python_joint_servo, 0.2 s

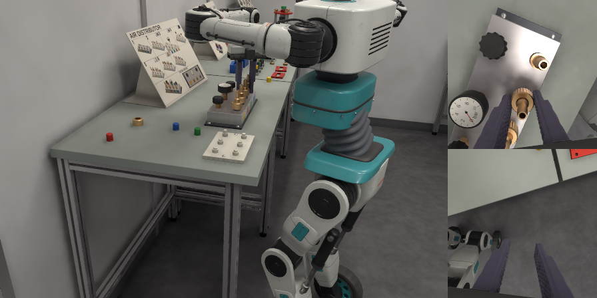R joints 120 92 -98 126 -78 108 39, 299 -399 1028, 0 0 -100, -5 -100 0, 40. L joints 93 7 -92 95 93 -88 50, 393 -37 937, 0 0 -100, -61 -80 0, 35. Torso joints 365. Base. Camera -396 1185 1390, 53 -73 -43, -81 -59 2
right.servo_j([2.093, 1.610, -1.719, 2.206, -1.358, 1.880, 0.678])
right.gripper.move(0.040)
left.servo_j([1.621, 0.126, -1.603, 1.651, 1.620, -1.545, 0.874])
left.gripper.move(0.035)
torso.move(0.365)
base.move(0.000, 0.000, 0.000)

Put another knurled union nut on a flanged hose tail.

left.servo_j([1.608, 0.124, -1.598, 1.650, 1.608, -1.549, 0.593])
left.gripper.move(0.022)
